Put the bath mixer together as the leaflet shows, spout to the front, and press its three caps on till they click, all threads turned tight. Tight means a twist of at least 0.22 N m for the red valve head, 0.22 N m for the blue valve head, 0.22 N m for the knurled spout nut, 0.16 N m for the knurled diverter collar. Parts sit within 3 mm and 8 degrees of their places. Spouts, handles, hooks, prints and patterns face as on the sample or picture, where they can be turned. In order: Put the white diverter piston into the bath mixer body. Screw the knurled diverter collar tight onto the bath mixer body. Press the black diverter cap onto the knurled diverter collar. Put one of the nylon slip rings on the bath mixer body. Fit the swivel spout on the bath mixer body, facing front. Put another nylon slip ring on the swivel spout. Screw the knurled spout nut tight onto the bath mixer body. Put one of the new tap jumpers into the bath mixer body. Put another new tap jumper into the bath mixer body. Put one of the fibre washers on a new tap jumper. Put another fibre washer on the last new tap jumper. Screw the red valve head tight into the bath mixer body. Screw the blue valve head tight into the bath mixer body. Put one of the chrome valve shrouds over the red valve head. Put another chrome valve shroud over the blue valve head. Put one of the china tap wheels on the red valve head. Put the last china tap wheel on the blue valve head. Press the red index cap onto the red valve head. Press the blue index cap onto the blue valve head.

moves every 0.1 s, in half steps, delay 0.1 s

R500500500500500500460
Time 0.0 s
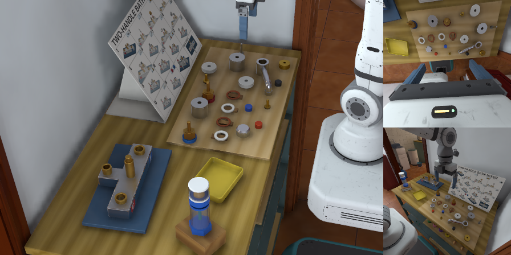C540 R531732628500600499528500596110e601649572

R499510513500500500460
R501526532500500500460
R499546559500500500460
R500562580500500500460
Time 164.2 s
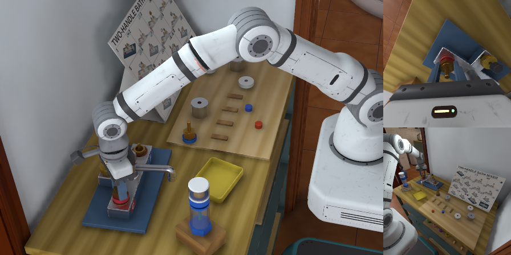C540 R447787526500600500464500593032e528687549

R502502501500610500500
R502502501499612502500
R502502501499612502500
R502500501497610501500
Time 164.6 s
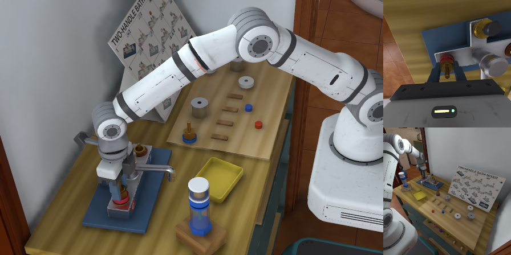C540 R447787526500600500539500592032e528687549

R502500501498610499500
R502500501498612499500
R502500501499612502500
R502500501499610502500
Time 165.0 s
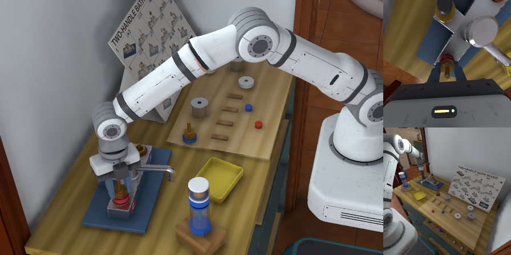C540 R447787526500600500593500537032e528687549

R502500501499610502500
R502500501499610502500
R502500501499610502500
R502500501499610502500
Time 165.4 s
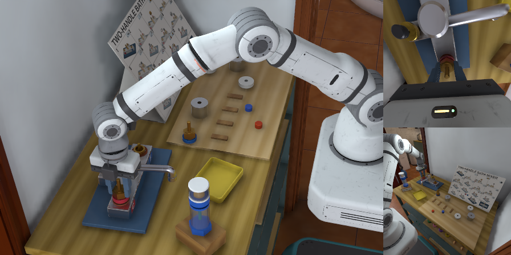C540 R447787526500600500592500461032e528687549

R502500501499604502500
R502500501500566500500
R502500501500526500500
hold
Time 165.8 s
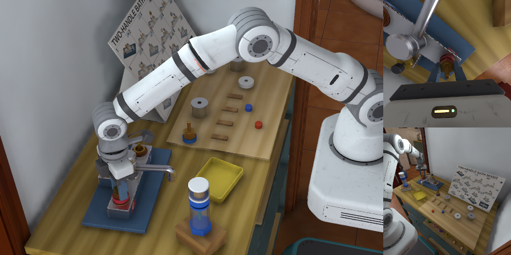C540 R447787526500600500548500412032e528687549

hold
R502500501500500500513
hold
hold
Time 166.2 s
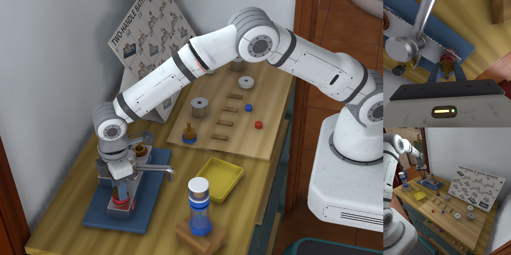C540 R447787526500600500546500411033e528687549

hold
R500500500500492500500
R500500500500456500500
R500498500500414500500
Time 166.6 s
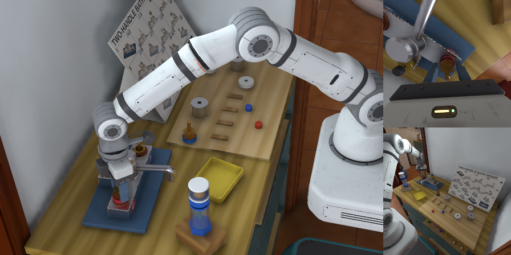C540 R447787526500600500548500412045e528687549

R500498500500392500500
R500498500500388500500
R500500500500386500500
R500500500500386500500
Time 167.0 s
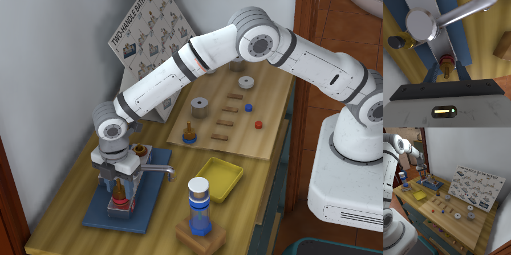C540 R447787526500600500592500462045e528687549

R500500500500386500500
R500500500500386500500
R500500500500386500500
R502500501502388501500
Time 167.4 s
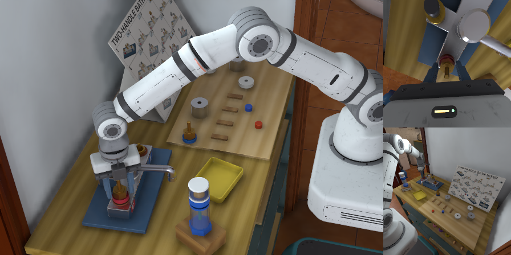C540 R447787526500600500591500541045e528687549

R502500501502388501500
R501498498501386498500
R500500500501386498500
R500500500500386500500
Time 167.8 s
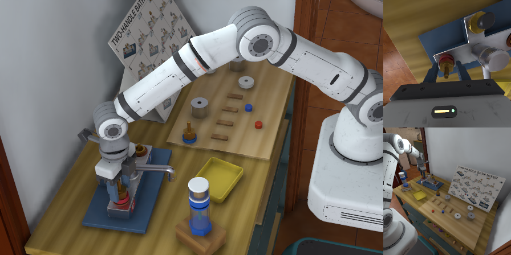C540 R447787526500600500534500594045e528687549

R500498500500388500500
R500498500500388500500
R500500500502386501500
R500500500502386501500
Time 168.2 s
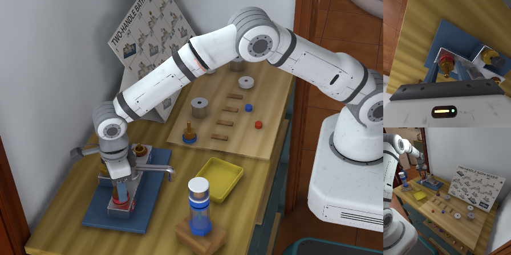C540 R447787526500600500456501590045e527687549

R501498498500386500500
R500500500500388500500
R499500502500388500500
R502500501500386500500
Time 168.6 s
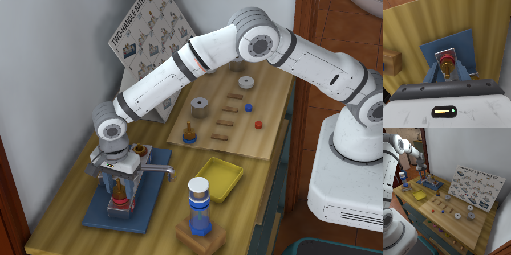C540 R447787526500600500405500530045e528687549

R500500500500386500500
R500500500502386501500
R500500500502388501500
R501498498500394500500
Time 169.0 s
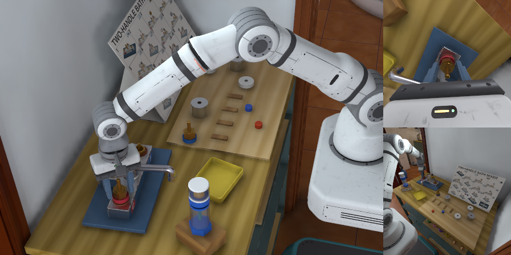C540 R447787526500600500412500452045e527687549

R500498500500432500500
R500500500500472500500
hold
hold
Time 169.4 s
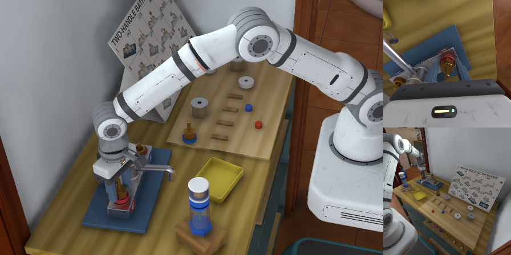C540 R447787526500600500446500416045e528687549

R500498500500500500475
hold
hold
R502500501
hold
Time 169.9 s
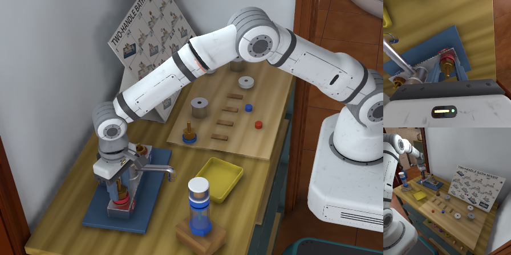C540 R447787526500600500447500415032e528687549

hold
R502500501500508500500
R502500501500546500500
R502500501500586500500
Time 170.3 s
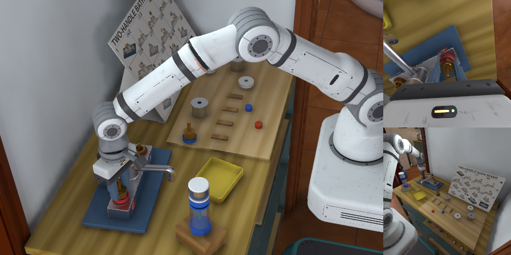C540 R447787526500600500443500418032e528687549

R502500501500608500500
R502500501500614500500
R502500501500616500500
R502500501500616500500
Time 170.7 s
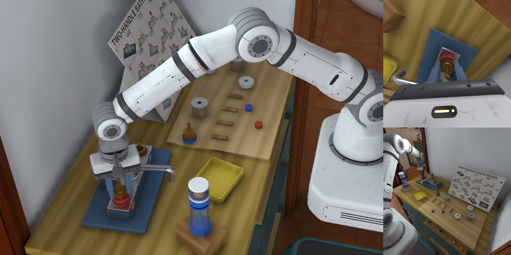C540 R447787526500600500402500479032e528687549

R502500501500614500500
R502500501499614502500
R502500501499614502500
R502500501500616500500
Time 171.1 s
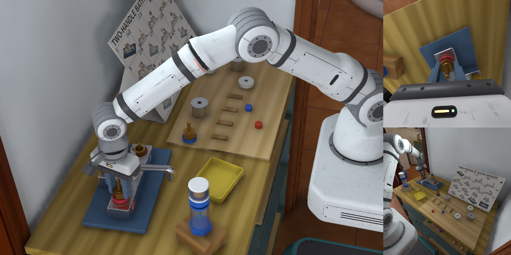C540 R447787526500600500417500556032e527687549

R502500501500616500500
R502500501500614500500
R502500501500614500500
R502500501499614502500
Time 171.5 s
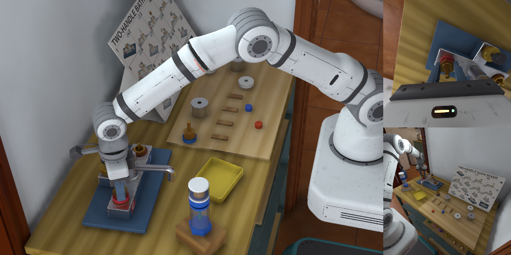C540 R447787526500600500484500599032e527687549

R502500501499614502500
R502500501500614500500
R502500501500614500500
R502500501500612500500
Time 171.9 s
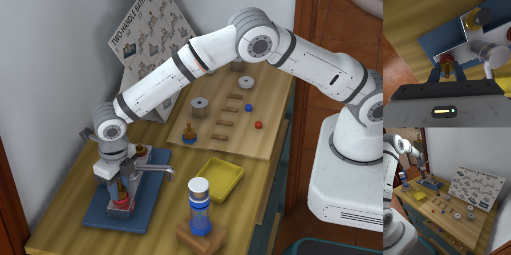C540 R447787526500600500560500580032e527687549

R502500501499612502500
R502500501499614502500
R502500501499614502500
R502500501499614502500
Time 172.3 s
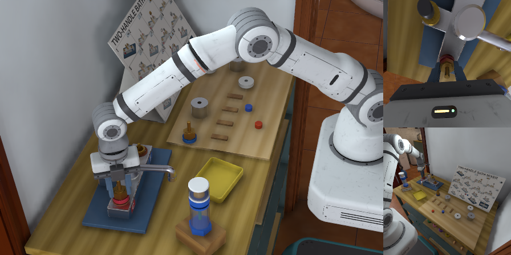C540 R447787526500600500599500512032e527687549

R502500501499614502500
R502500501499614502500
R502500501499612502500
R502500501499606502500
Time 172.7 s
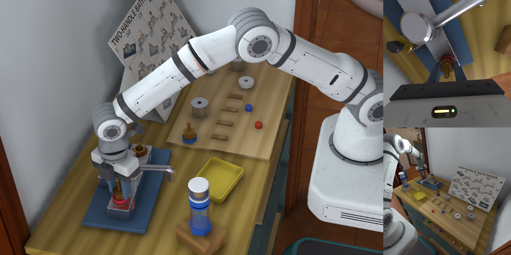C540 R447787526500600500577500437032e527687549

R502500501499570502500
hold
R502500501500504500500
hold
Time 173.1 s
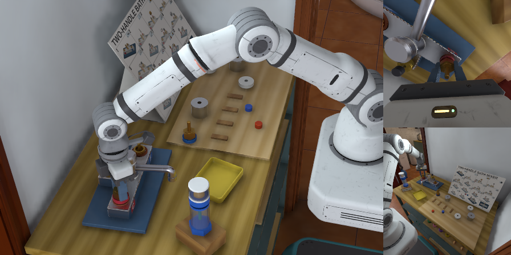C540 R447787526500600500546500411032e528687549

hold
R502500501500500500513
hold
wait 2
R500498500500492500500
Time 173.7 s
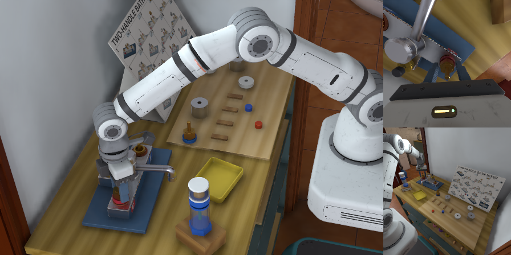C540 R447787526500600500546500411045e528687549

R500498500500456500500
R500500500500418500500
R500500500500398500500
R500500500500394500500
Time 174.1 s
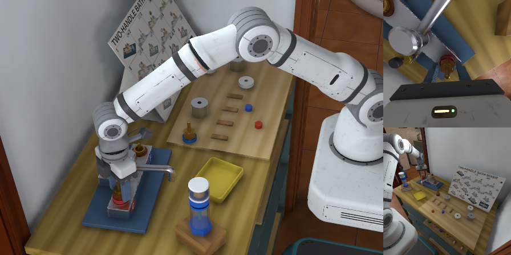C540 R447787526500600500569500428045e528687549

R500498500500394500500
R500500500500392500500
R500500500500392500500
R500500500500394500500
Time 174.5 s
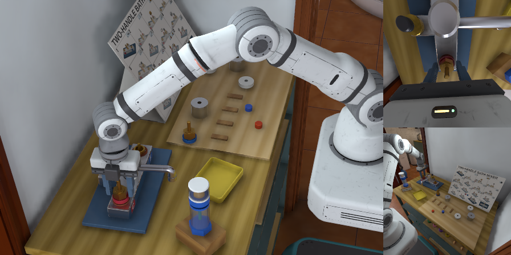C540 R447787526500600500600500495045e528687549

R500498500502394501500
R500500500502392501500
R501500498500392500500
R502500501501394498500
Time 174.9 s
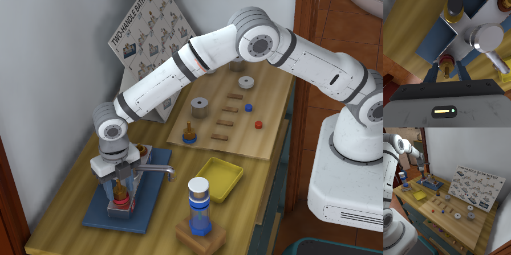C540 R447787526500600500576500566045e528687549

R502498501501394498500
R500500500500392500500
R500500500500392500500
R500500500500394500500
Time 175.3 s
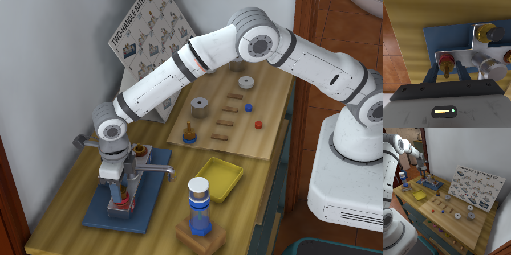C540 R447787526500600500509500600045e527687549

R500498500500394500500
R500500500500392500500
R500500500502392501500
R500500500502394501500
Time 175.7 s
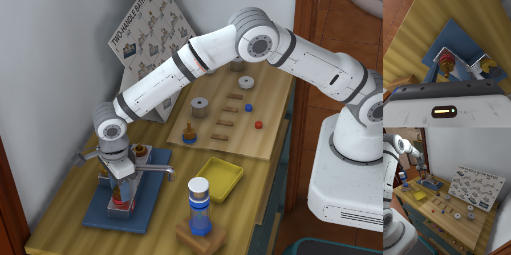C540 R447787526501600500438501579045e527687549

R501498498500394500500
R500498500500400500475
R500500500500434500500
hold
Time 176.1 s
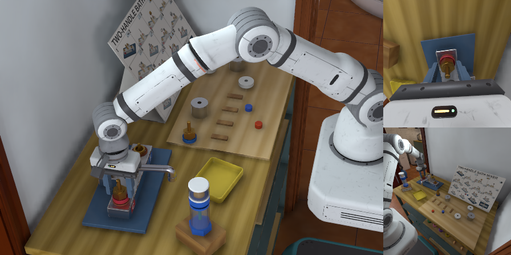C540 R447787526500600500401500516045e527687549

R500500500500496500500
hold
hold
R502500501500508500500
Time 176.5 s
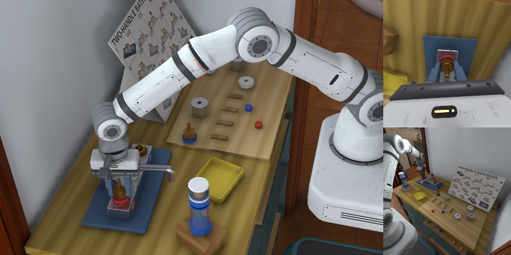C540 R447787526500600500400500504032e527687549

R502500501500542500500
R502500501500580500500
R502500501500602500500
R502500501500608500500
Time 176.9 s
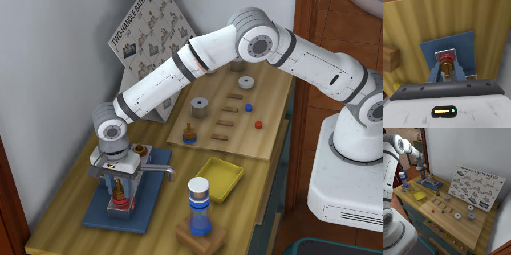C540 R447787526500600500409500540032e527687549

R502500501500608500500
R502500501500608500500
R502500501500608500500
R502500501499608502500
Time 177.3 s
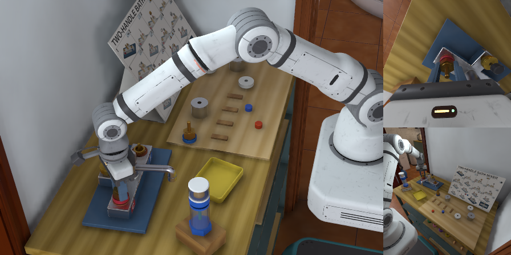C540 R447787526500600500462500593032e527687549

R502500501499606502500
R502500501500606500500
R502500501500608500500
R502500501500608500500
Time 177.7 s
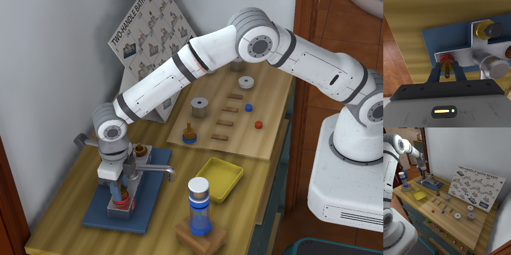C540 R447787526500600500536500593032e527687549

R502500501500608500500
R502500501499608502500
R502500501499608502500
R502500501499606502500
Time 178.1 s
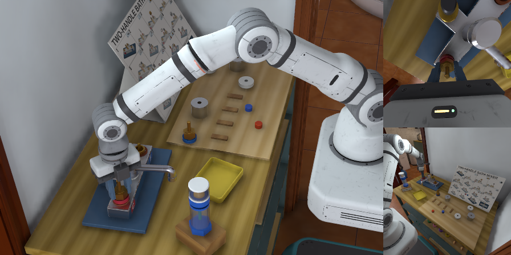C540 R447787526500600500591500542032e527687548

R502500501499606502500
R502500501499608502500
R502500501499608502500
R502498501499608502500
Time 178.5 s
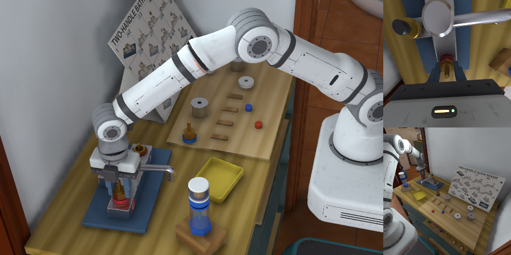C540 R447788526500600500595500468032e527687548

R502498501499606502500
R502498501499600502500
R502498501499566502500
hold
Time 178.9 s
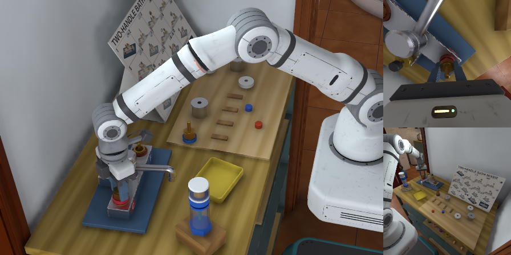C540 R447788526500600500550500414032e527687549

R502498501500504500500
hold
hold
R502498501500500500513
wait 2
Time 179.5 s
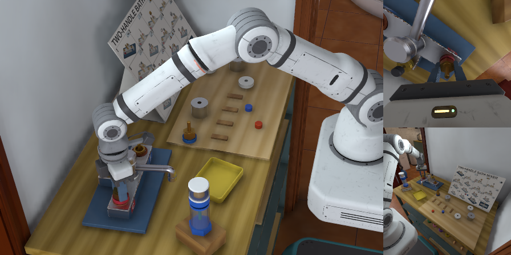C540 R447788526500600500546500411032e527687549

hold
R500500500500492500500
R500500500500456500500
R500500500500418500500
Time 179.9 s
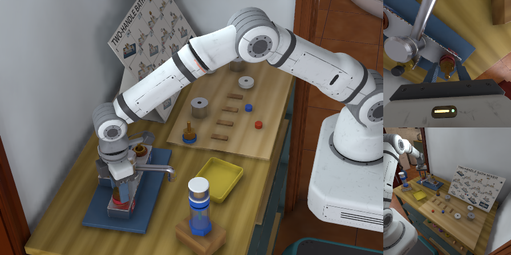C540 R447788526500600500550500413045e527687549

R500500500500398500500
R500500500500394500500
R500500500500392500500
R502498501500392500500
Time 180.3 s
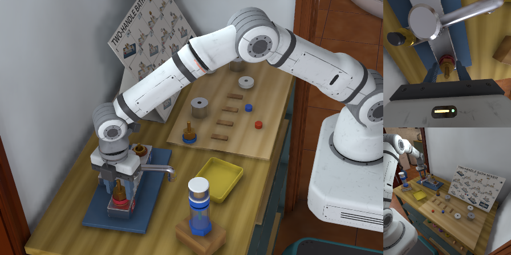C540 R447788526500600500594500467045e527687549

R502498501500394500500
R500498500500394500500
R500500500500392500500
R500500500502392501500
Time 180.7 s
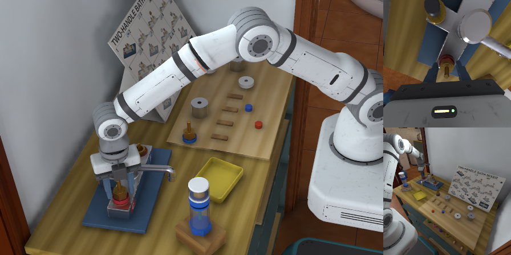C540 R447787526500600499591500541045e528687549

R500500500502394501500
R501500498501394498500
R500500500501392498500
R500500500500392500500
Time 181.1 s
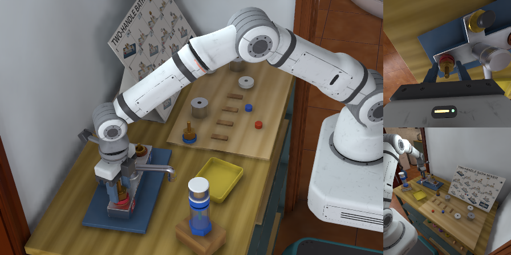C540 R447788526501600500537500593045e527687549

R500498500500394500500
R502498501500394500500
R500500500500392500500
R500500500500392500500
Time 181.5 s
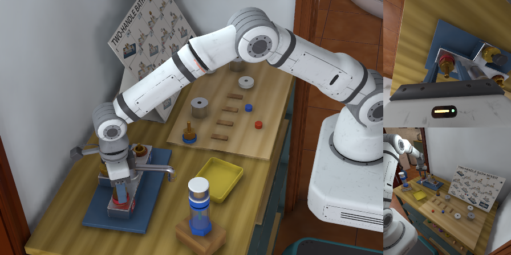C540 R447787526500600500463501593045e527687549

R500500500502394501500
R500500500502394501500
R500498500500392500500
R500500500500400500475
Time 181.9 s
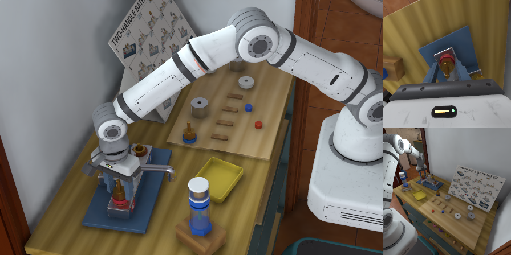C540 R447788526500600500409500542045e527687549

R500500500500436500500
R502500501500474500500
hold
R500498500
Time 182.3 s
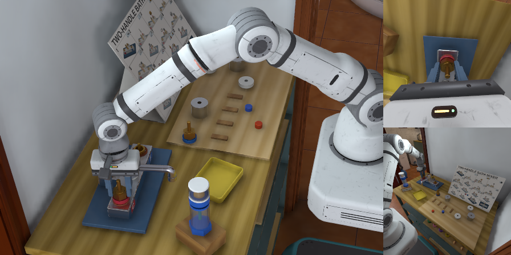C540 R447788526500600500400500504032e527687549

hold
R502498501500508500500
R502498501500542500500
R502500501500580500500
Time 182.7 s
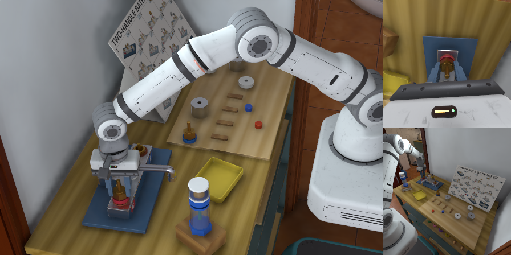C540 R447788526500600500400500509032e527687549

R500500500500602500500
R500500500500606500500
R500500500500606500500
R500500500500606500500
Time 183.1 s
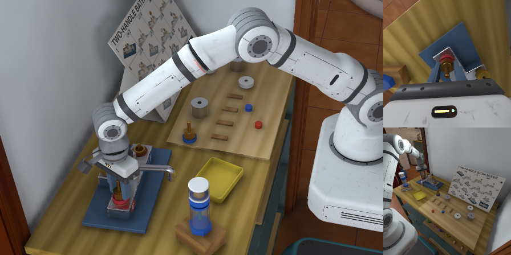C540 R447788526500600500430500571032e527687549

R500500500500606500500
R500498500500606500500
R500498500499606502500
R500498500499606502500
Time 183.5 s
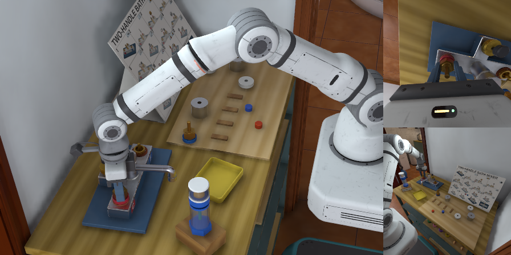C540 R447788526500600500498500600032e527688549

R500498500499606502500
R499498502500606500500
R499498502499606502500
R501498503499606502500
